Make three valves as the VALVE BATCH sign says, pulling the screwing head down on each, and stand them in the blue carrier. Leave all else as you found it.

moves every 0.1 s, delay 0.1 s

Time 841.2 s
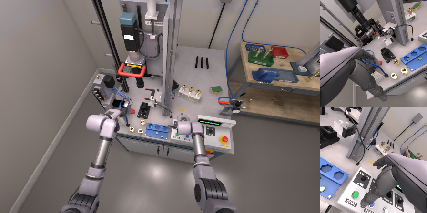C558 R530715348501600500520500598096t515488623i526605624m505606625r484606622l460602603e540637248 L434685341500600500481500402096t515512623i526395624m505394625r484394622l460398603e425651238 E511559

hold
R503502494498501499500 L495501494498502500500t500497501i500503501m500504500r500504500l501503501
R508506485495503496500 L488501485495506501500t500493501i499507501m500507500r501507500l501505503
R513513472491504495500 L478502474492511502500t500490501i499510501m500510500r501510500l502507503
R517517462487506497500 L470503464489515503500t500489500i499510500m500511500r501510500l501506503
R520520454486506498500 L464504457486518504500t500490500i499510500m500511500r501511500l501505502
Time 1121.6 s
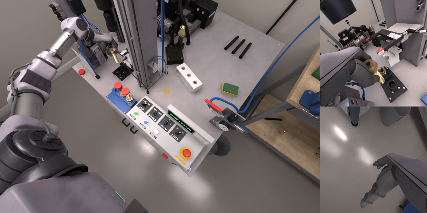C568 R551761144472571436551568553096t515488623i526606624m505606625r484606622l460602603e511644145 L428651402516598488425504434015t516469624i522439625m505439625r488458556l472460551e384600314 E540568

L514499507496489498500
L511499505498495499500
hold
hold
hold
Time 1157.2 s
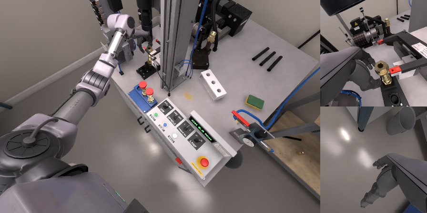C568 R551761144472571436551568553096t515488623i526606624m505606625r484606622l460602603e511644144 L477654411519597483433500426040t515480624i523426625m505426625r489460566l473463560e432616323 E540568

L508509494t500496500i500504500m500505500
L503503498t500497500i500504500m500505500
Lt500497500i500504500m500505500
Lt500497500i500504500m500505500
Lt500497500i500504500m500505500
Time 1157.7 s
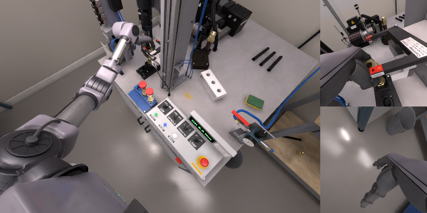C568 R551761144472571436551568553096t515488623i526606624m505606625r484606622l460602603e511644144 L481659407520596482433500426027t515475624i522432625m505434625r489460566l473463560e433619321 E540568

Lt500497500i500504500m500505500
Lt500496500i500504500m500505500
Lt500501500i500504500m500500499
Li500505500
Lt500499500i500501500m500502499
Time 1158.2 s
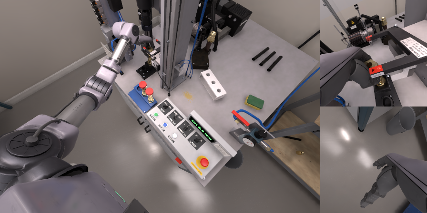C568 R551761144472571436551568553096t515488623i526606624m505606625r484606622l460602603e511644144 L481659407520596482433500426020t515473624i522438625m505438626r489460566l473463560e433619321 E540568

Lt501484496i500506497m500509497r500500498l500500499
Lt503472491i499512495m500515495r500500497l500500497
Lt503472490i499513495m500515494
Li499513495m500515493r500500497
L500499500t503472489i499514495r500500497l500500498
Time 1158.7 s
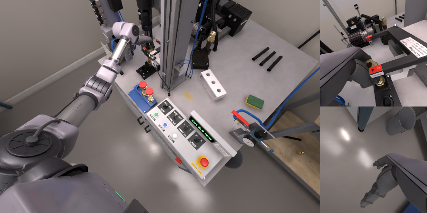C568 R551761144472571436551568553096t515488623i526606624m505606625r484606622l460602603e511644144 L481659407520596482433500426016t515470624i522440625m505439625r489460563l473463557e433619321 E540568

L500497500500500501500m500516493l500500498
L500492500t503471489r500500497l500500498
L500486500t504468487i499516494m500518491l500500498
L499483501501500500500t504465483i499518492m500520489r500499497l500499498
L496484501501499500500t504464483i498519492r500499497l500499498
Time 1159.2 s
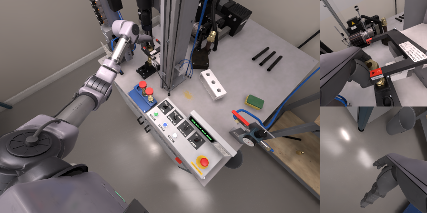C568 R551761144472571436551568553096t515488623i526606624m505606625r484606622l460602603e511644145 L481656407519597483433500426016t515470624i522439625m505439626r489460559l473463554e433619321 E540568

L489486498504496500500l500499498
L482490495508493499500m500521489r500499498
L479497490512492501500
L480501486514492502500r500499499l500499499
L481501482512489499500
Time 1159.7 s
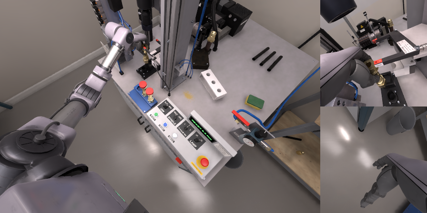C568 R550761144471571436551568553096t515488623i526606624m505606625r484606622l460602603e511644144 L473652405519598499441511420015t514470624i522440625m505439626r488458556l473461552e420624315 E540568

L482500479507488495500
L482499475501489491500
L484499471496492488500
L486501464491499488500
L488504457488505490500
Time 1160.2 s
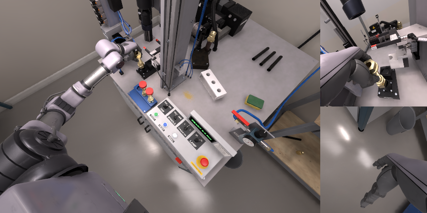C568 R551761144471571436551568553096t515488623i526606624m505606625r484606622l460602603e511644145 L465653391531595508459521411015t514470624i522440625m505439626r488457555l472461551e394625301 E540568

L490506453487511494500
L493507454488514498500
L496509462491514499500
L497512471494511499500
L497514484497507499500
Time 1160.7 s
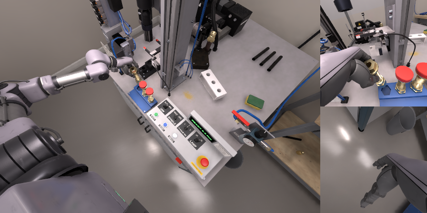C568 R550761144471571436551568553096t515488623i526606624m505606625r484606622l460602603e511644145 L461658367537591483442508419015t514470624i522440625m505439626r488457555l472461551e370599301 E540568

L498514494t506465484i499518493m500521488l500499500
L499509500
hold
hold
hold
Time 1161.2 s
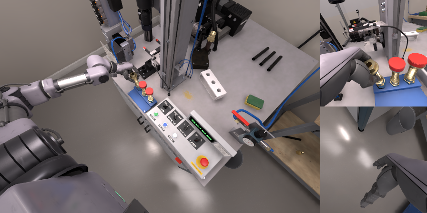C568 R551761144472571436551568553096t515488623i526606624m505606625r484606622l460602603e511644145 L460663364537591480439507421015t515470624i522440625m505439625r488457555l472460551e370601299 E540568

hold
hold
L500500501
L500502501499499499500
L500504501498497499500
L498502502499498499500
